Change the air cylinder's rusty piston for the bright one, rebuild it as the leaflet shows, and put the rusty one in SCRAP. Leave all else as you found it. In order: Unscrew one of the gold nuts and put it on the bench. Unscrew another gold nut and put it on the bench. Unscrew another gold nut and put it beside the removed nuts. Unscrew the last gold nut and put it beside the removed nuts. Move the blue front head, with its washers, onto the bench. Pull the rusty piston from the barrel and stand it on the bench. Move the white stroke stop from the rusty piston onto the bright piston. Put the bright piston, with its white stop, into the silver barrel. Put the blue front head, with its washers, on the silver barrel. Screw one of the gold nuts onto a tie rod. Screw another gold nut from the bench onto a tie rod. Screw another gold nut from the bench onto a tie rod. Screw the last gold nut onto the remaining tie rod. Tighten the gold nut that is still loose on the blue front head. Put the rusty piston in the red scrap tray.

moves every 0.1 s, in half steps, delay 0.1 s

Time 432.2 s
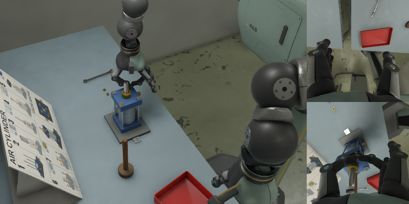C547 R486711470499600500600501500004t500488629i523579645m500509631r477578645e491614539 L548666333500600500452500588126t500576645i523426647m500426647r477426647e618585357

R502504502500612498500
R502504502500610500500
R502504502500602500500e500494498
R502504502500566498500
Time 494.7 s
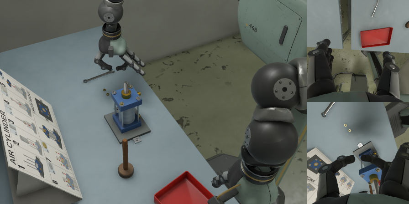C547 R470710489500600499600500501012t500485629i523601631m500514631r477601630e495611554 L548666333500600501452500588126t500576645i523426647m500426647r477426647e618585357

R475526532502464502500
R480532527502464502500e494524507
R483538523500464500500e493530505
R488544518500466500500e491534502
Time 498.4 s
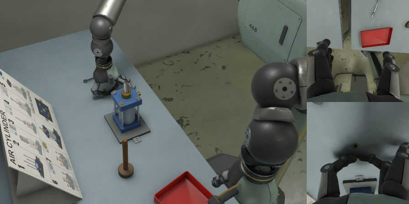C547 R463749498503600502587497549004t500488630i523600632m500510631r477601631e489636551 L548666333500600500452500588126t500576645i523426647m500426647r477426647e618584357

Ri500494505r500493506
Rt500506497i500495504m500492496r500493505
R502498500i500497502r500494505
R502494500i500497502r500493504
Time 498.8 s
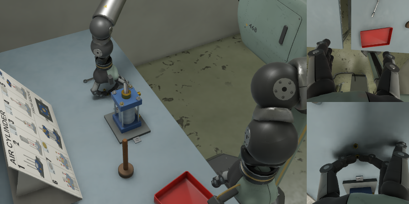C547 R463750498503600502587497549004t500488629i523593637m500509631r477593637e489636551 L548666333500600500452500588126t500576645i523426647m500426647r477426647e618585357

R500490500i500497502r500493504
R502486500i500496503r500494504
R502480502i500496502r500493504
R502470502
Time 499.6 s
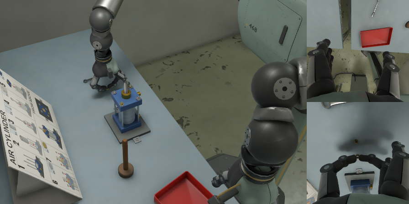C547 R462742498503600501587497549004t500488629i523585642m500510631r477581644e490632553 L548666333500600500452500588126t500576645i523426647m500426647r477426647e618584357

hold
Ri500496501r500498501
R502494502500498500500
R502470502500490500500e501478496
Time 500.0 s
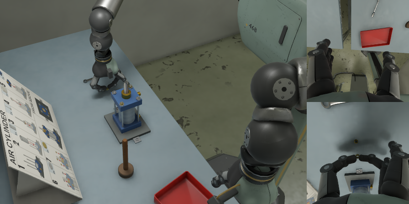C547 R462742498503600502587497549004t500488629i523579644m500510631r477578645e490632553 L547666333500600500452500588126t500576645i523426647m500426647r477426647e618585357

R502442500500480500500
R502426500500472502500
R504420501500466502500
R504420501500462500500
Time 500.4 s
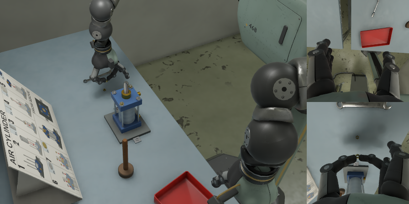C547 R463729498502600502578498563004t500488629i523578645m500510631r477577645e491626555 L548666333500600500452500588126t500576645i523426647m500426647r477426647e618585357

R502418500500462500500
R500418500500462500500
R504420501500464500500
R507424495500466500500e511458496
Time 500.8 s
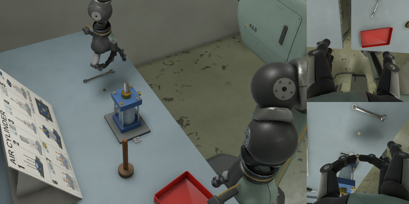C547 R463712498501600502556498583004t500488629i523578645m500510631r477577645e494617558 L548666333500600500452500588126t500576645i523426647m500426647r477426647e618585357

R513428486500466500500
R521440476500468500500e508458481
R527452467500468500500e508454471
R535466456500468500500e503462464
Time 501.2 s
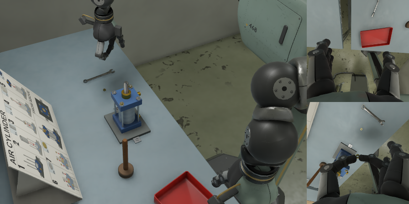C547 R466697494500600501534499594004t500488629i523578645m500510631r477577645e497608557 L548666333500600500452500588126t500576645i523426647m500426647r477426647e618585357

R543478448500466500500e498474459
R547488440498464500500
R550494437498464500500
R549498439500464500500
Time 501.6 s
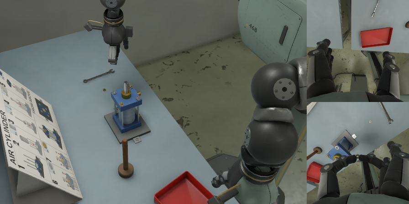C547 R475693481500600501508499600004t500488629i523578645m500510631r477577645e497601550 L548666333500600500452500588126t500576645i523426647m500426647r477426647e618585357

R550500437498462500500
R550500437498462498500
R549500439498464500500e500488441
R544508446498468500500
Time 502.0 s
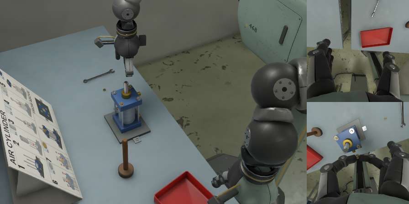C547 R485693467500600501479499598004t500488629i523578645m500510631r477577645e496599538 L548666333500600500452500588126t500576645i523426647m500426647r477426647e618584357

R538516455498470500500
R527530467498472500500
R519542479498474500500
R512550492498478500500e484536478
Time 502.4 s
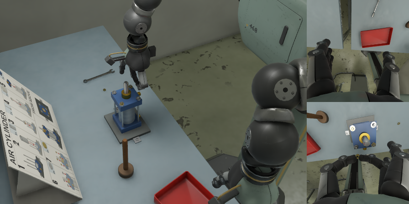C547 R493699457500600500457500590004t500488629i523578645m500510631r477577645e496599528 L548666333500600501452500588126t500576645i523426647m500426647r477426647e618585357

R504546499500484500500
R502526502500492500500
R502506502
hold
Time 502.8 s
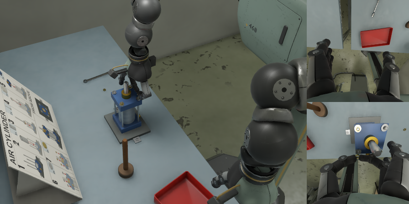C547 R493706456500600500448500586004t500488629i523578645m500510631r477577645e493605524 L547666333500600501452500588126t500576645i523426647m500426647r477426647e618584357

hold
hold
hold
hold
hold
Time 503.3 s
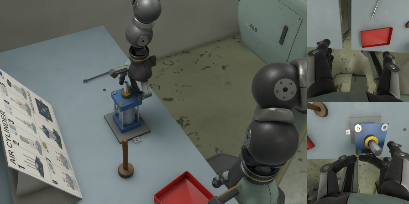C547 R493706456500600500448500586004t500488629i523578645m500510631r477577645e493605524 L548666333500600501452500588126t500576645i523426647m500426647r477426647e618584357

hold
R501500504
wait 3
R501500504
R501504506
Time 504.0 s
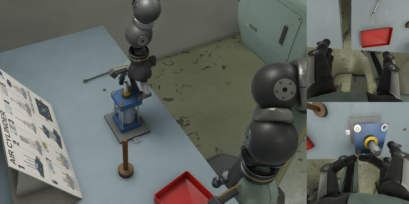C547 R493707456500600500449500586004t500488629i523578645m500510631r477577645e493605525 L548666333500600501452500588126t500576645i523426647m500426647r477426647e618584357

R501508506
R501510506
R501510504
R502508502
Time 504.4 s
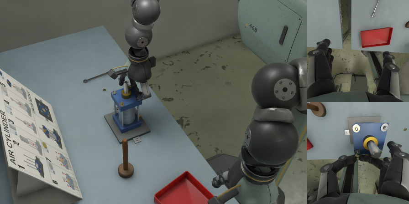C547 R493708457500600500449500586004t500488629i523578645m500510631r477577645e493606525 L548666333500600501452500588126t500576645i523426647m500426647r477426647e618584357

R502506502
R502504502
R502504502
hold
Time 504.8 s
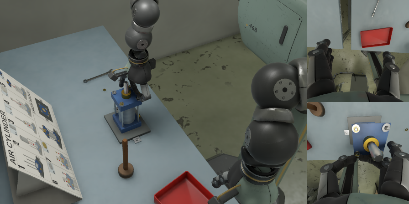C547 R493710457500600500449500586004t500488629i523578645m500510631r477577645e492607525 L548666333500600501452500588126t500576645i523426647m500426647r477426647e618584357

R501502504
R501500504
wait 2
Rt500506496m500490494r500501499
R501500504498508500500t500508495m500488493
R501500504498546500500
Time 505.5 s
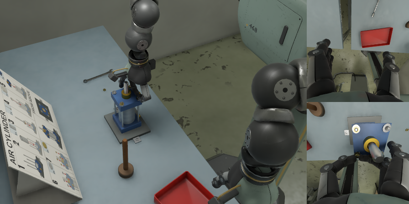C547 R493710457500600500449500586004t500488629i523578645m500509631r477577645e492607525 L548666333500600501452500588126t500576645i523426647m500426647r477426647e618584357

R501500504500588500500
R501500504500606500500e494518499
R499502504500608500500
R499502504500610500500
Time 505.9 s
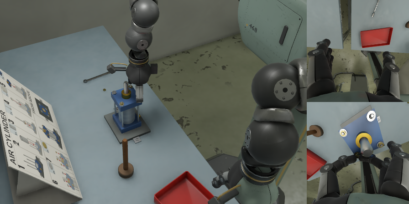C547 R493711457500600499501501600004t500488629i523578645m500509631r477578645e491610526 L548666333500600501452500588126t500576645i523426647m500426647r477426647e618584357

R499502504500610498500e494520499
R499502504500610498500e498508498
R499502504500604500500e501498494
R499502506500562500500
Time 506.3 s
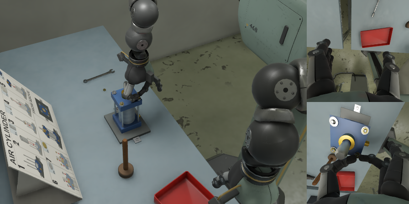C547 R493711457500600500575500566004t500488629i523578645m500509631r477578645e490613526 L548666333500600501452500588126t500576645i523426647m500426647r477426647e618585357

R499502506500520500500
hold
R499502506500500500500
R501500504
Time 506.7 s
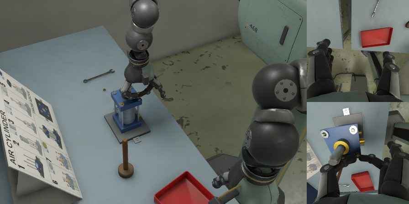C547 R493711457500600500591500542004t500488629i523578645m500509631r477578645e490613526 L548666333500600501452500588126t500576645i523426647m500426647r477426647e618584357

hold
hold
hold
R502498502500500500500
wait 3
Rr500499501
R499500504500496500500t500504498m500494497
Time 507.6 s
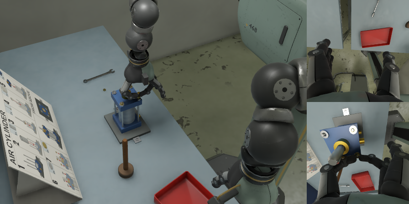C547 R493711457500600500591500542004t500488629i523578645m500509631r477578645e490613526 L548666333500600501452500588126t500576645i523426647m500426647r477426647e618584357

R497502504500488500500t500499500m500499500r500500499
R497502504500452500500m500501500r500500499
R499502504500412500500
R499500504498394502500t500498500m500502500r500501500
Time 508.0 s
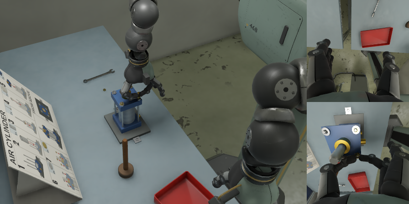C547 R493711457500600500583500556004t500488629i523578645m500510631r477577645e490612526 L548666333500600501452500588126t500576645i523426647m500426647r477426647e618584357

R500500502498390502500t500498500i500503499m500502500r500504499e507480493
R502500502500390500500t500498500m500502500
R504498503500390500500
R502498502500392500500i500508496r500507496
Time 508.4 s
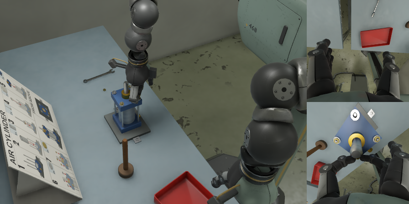C547 R493711457500600500515500599008t500486629i523580644m500512631r477581643e492608525 L547666333500600501452500588126t500576645i523426647m500426647r477426647e618585357

R502498502500398502500t500501500i500513493r500512493e508480489
R502500502498440502500i500514492r500513492
R502498502498478500500i500513491m500499500r500511492
Ri500510492r500510493
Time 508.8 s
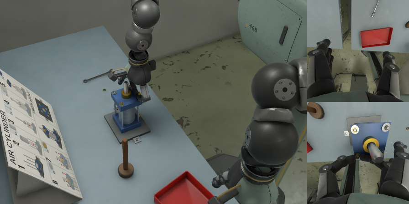C547 R493711457499600500450500586009t500486629i523592638m500513631r477592638e493605524 L548666333500600501452500588126t500576645i523426647m500426647r477426647e618584357

hold
Rt500502500i500505496m500498500r500505496
Rt500505500m500494500
Rt500500499i500501499
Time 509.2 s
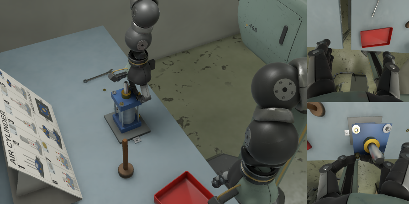C547 R493711457500600499448501585007t500486629i523602630m500512631r477601630e493605524 L548666333500600501452500588126t500576645i523426647m500426647r477426647e618585357

Rt500500499m500498499
Rt500503497i500498501m500494495r500499500
Ri500495504m500495496r500498502
R502500502500506500500t500505498i500495504m500494497r500497502
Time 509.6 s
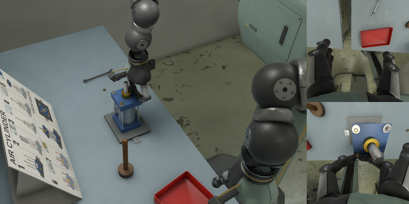C547 R493711457500600499448501586005t500486629i523602630m500510631r477601631e493605524 L548666333500600501452500588126t500576645i523426647m500426647r477426647e618585357

R502500502500538500500i500496504m500493497r500498502
R502500502500570500500t500506498i500495504m500492496r500497502
R502500502500584500500t500506497i500494505m500491495r500494504
R500500502500588500500e495514497
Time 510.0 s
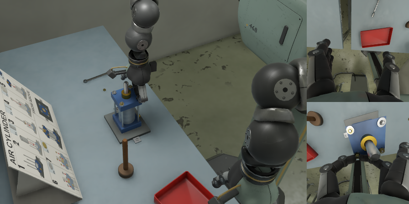C547 R493711457500600499473501596005t500487629i523597634m500510631r477597634e492606525 L548666333500600501452500588126t500576645i523426647m500426647r477426647e618585357

R500500502500588498500t500507496i500495504m500490494r500493504
R500500502500588498500i500497502m500489493r500493504
R500500502500590500500i500499501m500488493r500493504
R499500504500588500500t500508495i500499500m500487492r500494503e496514499
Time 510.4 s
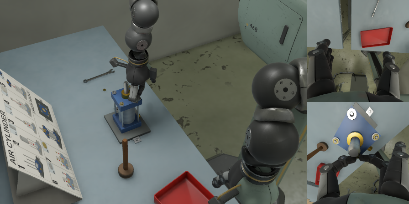C547 R493711457500600500539500592005t500487629i523591639m500510631r477589639e491610526 L548666333500600501452500588126t500576645i523426647m500426647r477426647e618584357

R499500504500588500500r500494503
R499500504500582500500i500500499r500495503
R499500504500550500500
Ri500503498r500496502
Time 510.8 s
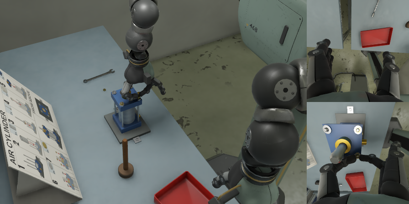C547 R493711457500600499587501549005t500487629i523586642m500510631r477582643e490613526 L548666333500600501452500588126t500576645i523426647m500426647r477426647e618584357

R499500504500502500500
hold
Rt500506497i500503498m500490494
R499500504500496500500t500502499i500501500m500496498r500501500
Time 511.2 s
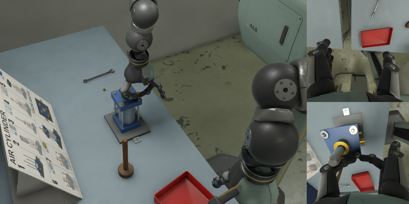C547 R493711457500600499591501542005t500487629i523585642m500510631r477578645e490613526 L548666333500600501452500588126t500576645i523426647m500426647r477426647e618584357

R499500504500488500500t500499500i500499500m500501500
R499500504502456500500
R499500504500420500500t500498500i500499501m500501500e506484489
R500500502500404500500i500501500m500501500
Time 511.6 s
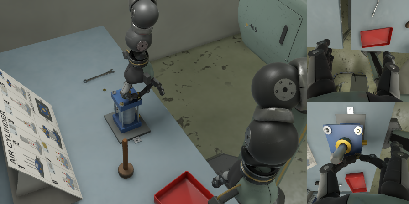C547 R493711457500600500579500562006t500487629i523584643m500511631r477579645e490613526 L548666333500600501452500588126t500576645i523426647m500426647r477426647e618584357

R502498500500400500500i500503499m500502500r500503498
R502498500500402500500
R502498502498400500500i500503498m500501500r500505497e507482493
R502498502498400500500t500501500i500506496r500511494
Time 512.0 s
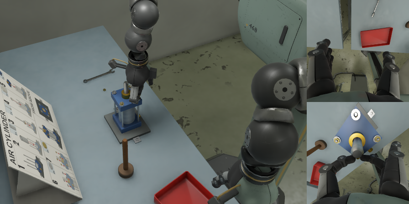C547 R493711457500600500515500599009t500486629i523586642m500513631r477581643e491609524 L548666333500600501452500588126t500576645i523426647m500426647r477426647e618584357

R502498502500406500500i500512491m500499500r500515491
R503500505500442500500i500509493r500515490
R502498502r500510492
Ri500511491r500506495
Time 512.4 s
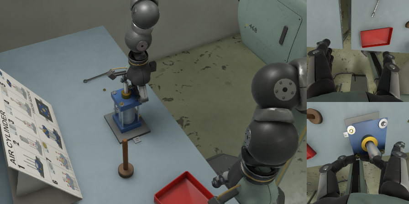C547 R493711457500600500462500592008t500486629i523592638m500512631r477597634e493606524 L548666333500600501452500588126t500576645i523426647m500426647r477426647e618585357

R502498502500500500500
Rr500502498
Rt500502500m500497500r500502499
Rt500505500m500494500
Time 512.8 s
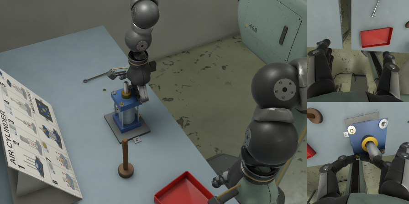C547 R493711457500600500462500592008t500486629i523600631m500512631r477601630e493606524 L548666333500600501452500588126t500576645i523426647m500426647r477426647e618585357

hold
Rt500501499m500497498
Rt500502497i500499500m500494495r500497503
Ri500498501r500495504
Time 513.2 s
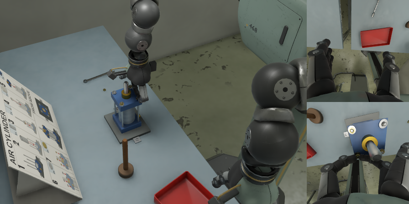C547 R493711457500600500462500592004t500488630i523601631m500510632r477603629e493605524 L548666333500600501452500588126t500576645i523426647m500426647r477426647e618585357

R502500502500506500500t500504498i500498502m500493497r500495504
R502500502500542500500t500505498i500499500m500493497r500496503
R502500502500580500500i500499500m500492496r500494505
R502500502500596500500e493516503
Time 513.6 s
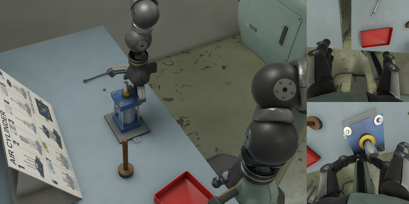C547 R493711457500600500483500598004t500488629i523595635m500510631r477597634e493606524 L548666333500600501452500588126t500576645i523426647m500426647r477426647e618585357

R500500502500600500500t500506497i500500499m500490495r500494504
R500500502500602500500t500507496i500501499m500489494r500498502
R500500502500602500500i500501499r500498501
R500502502500600500500m500488493r500496503e494518499
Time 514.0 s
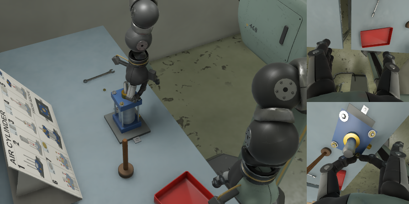C547 R493711457500600500556500583004t500488629i523589640m500510631r477592638e491610525 L548666333500600501452500588126t500576645i523426647m500426647r477426647e618585357

R500502502500592500500t500508495i500502499m500487492
R499500504500558500500
Ri500502499m500486492r500499500
hold
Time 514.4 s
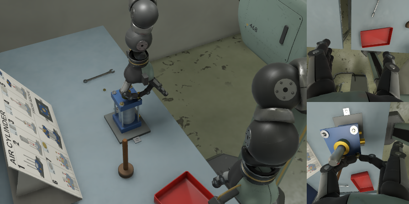C547 R493711457500600500591500542004t500488629i523589640m500510631r477588641e490613526 L548666333500600501452500588126t500576645i523426647m500426647r477426647e618584357

hold
R502498502500500500500i500499500r500496502
Rr500494503
Ri500498501r500494503
